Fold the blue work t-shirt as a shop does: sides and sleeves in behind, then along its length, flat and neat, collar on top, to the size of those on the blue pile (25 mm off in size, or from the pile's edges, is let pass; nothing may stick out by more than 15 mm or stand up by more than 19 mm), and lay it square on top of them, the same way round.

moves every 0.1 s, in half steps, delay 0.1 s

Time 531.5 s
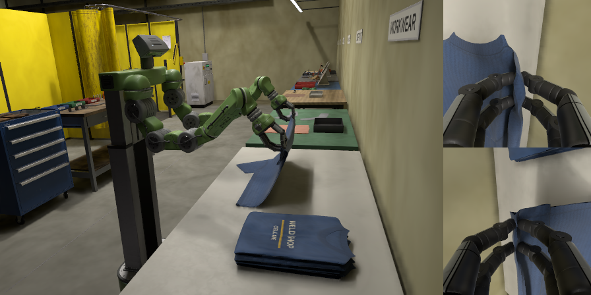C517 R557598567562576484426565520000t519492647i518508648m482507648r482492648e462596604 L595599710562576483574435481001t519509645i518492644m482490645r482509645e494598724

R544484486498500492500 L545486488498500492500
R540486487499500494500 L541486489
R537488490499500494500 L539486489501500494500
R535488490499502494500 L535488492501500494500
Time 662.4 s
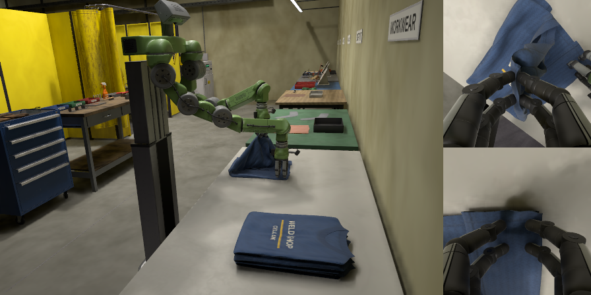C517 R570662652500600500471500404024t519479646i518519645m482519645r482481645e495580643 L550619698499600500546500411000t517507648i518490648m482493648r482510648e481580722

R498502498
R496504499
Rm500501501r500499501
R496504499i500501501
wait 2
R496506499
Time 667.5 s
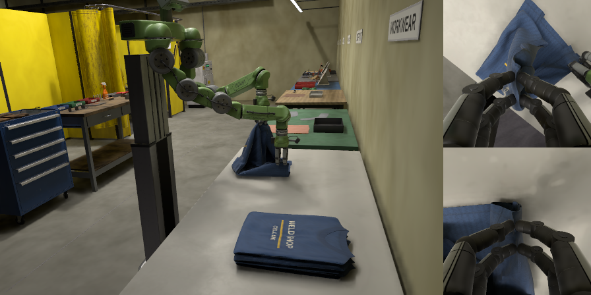C517 R570646652500600500471500404000t519491644i518505643m482507644r482492644e495563643 L550602698499600500546500411000t517507648i518490648m482493648r482510648e481562722

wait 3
R498508498e504504501 L498506500e502508500
R498522498e504520501 L498522500e502524500
R496538499e504538501 L498540498e502542500
R498548498e504544501 L498548498e502550500
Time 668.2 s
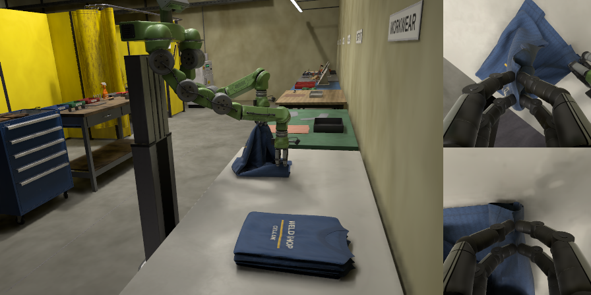C517 R570649652500600500471500404000t519491644i518505643m482507644r482492644e496565643 L550604698500600500546500411000t517506648i518490648m482493648r482510648e480565722

R498550498e504546501 L498548498e502550500
R498540500e502546500 L498540500e502544500
R496526501e502534500 L498526498e504530499
hold
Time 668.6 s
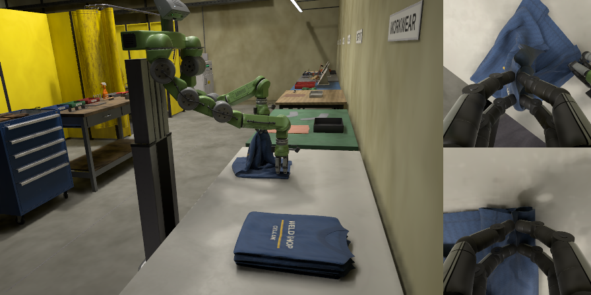C517 R570659652500600500471500404000t519491644i518505643m482507644r482492644e496575643 L550614698499600500546500411000t517506648i518490648m482493648r482510648e481575722

hold
hold
hold
L498500500
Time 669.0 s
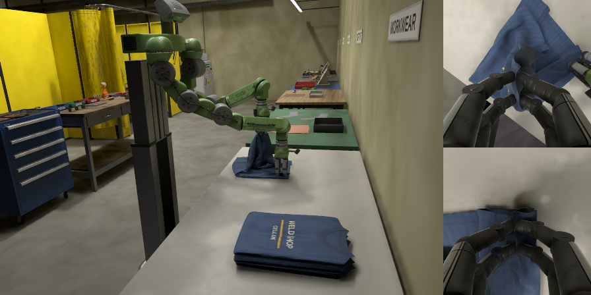C517 R570660652500600500471500404000t519491644i518505643m482507644r482492644e496577643 L550615698499600500546500411000t517506648i518490648m482493648r482510648e481576722

hold
Rt500514492i500481489m500479488r500521488
Rt500498499i500500499m500498498r500502498
Rt500483502i500520503m500518502r500483502
Rt500480503i500525504m500523503r500478503
Rt500482502i500525503m500524503r500478503
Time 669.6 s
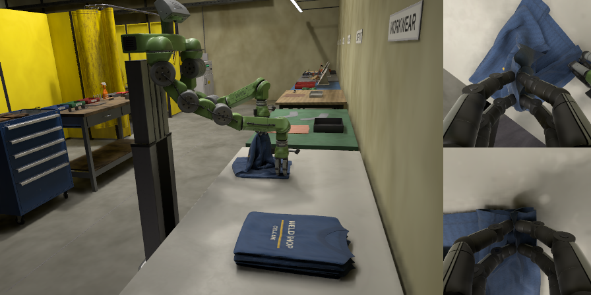C517 R570660652500600500471500404005t519487644i518507643m482509643r482490643e495577643 L550616698499600500546500411000t517506648i518490648m482493648r482510648e481576722

Rt500492501i500513502m500513502r500488502
Ri500504500m500504500r500496500
Rr500499500
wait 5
R498496498
R497490497
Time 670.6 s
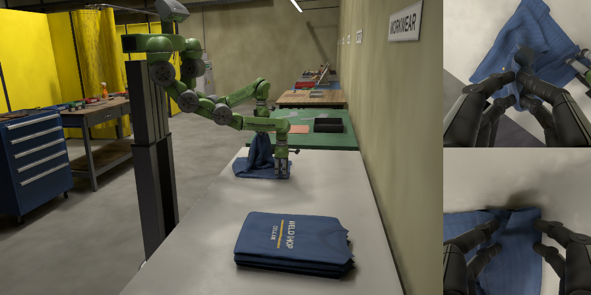C517 R570660652500600500471500404044t519470647i518530646m482530646r482470646e496577643 L550616698499600500546500411000t517507648i518490648m482493648r482510648e481576722

R495486497
R495484497
R495482495
R497480495
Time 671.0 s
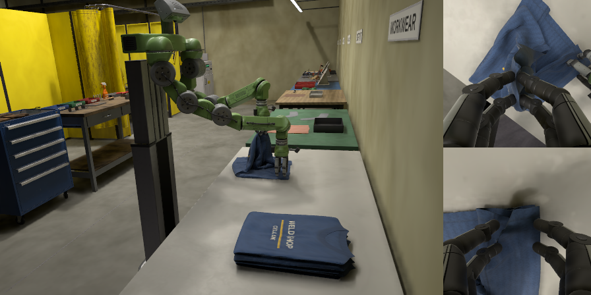C517 R570658652500600500471500404044t519470647i518530646m482530646r482470646e495578643 L550616698499600500546500411000t517507648i518490648m482493648r482510648e481576722

R497478495
R494478493
R495478495
R497482495498500500500
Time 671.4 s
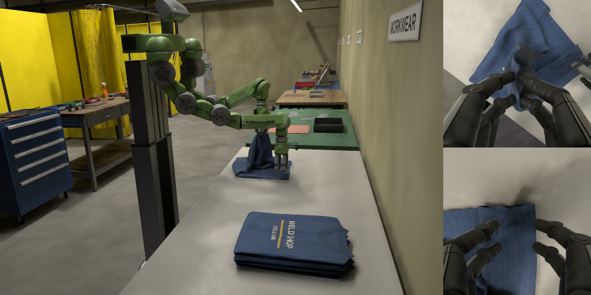C517 R569654651500600500471500404044t519470647i518530646m482530646r482470646e493578642 L550616698499600500546500411000t517507648i518490648m482493648r482510648e481576722

R497484495
R497488497
R498492498
hold
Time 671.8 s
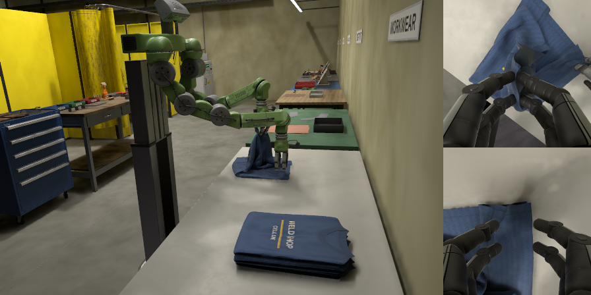C517 R569651650500600500471500404044t519470647i518530646m482530646r482470646e493578642 L550616698499600500546500411000t517507648i518490648m482493648r482510648e481576722

hold
R496498499
hold
hold
hold
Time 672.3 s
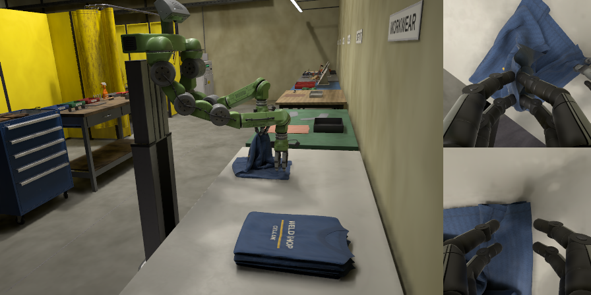C517 R569650650500600500471500404044t519470647i518530646m482530646r482470646e493578642 L550616698499600500546500411000t517506648i518490648m482493648r482510648e481576722

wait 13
R498500498t500502500i500498500m500498500r500502500
R497502495502498500500t500506499i500492499m500492499r500508499
R496504491503498497500t500502500i500498500m500498500r500502500
R494508489503500497500t500507498i500492498m500492498r500508498
R494512489506500499500t500498501i500503501m500503501r500498501
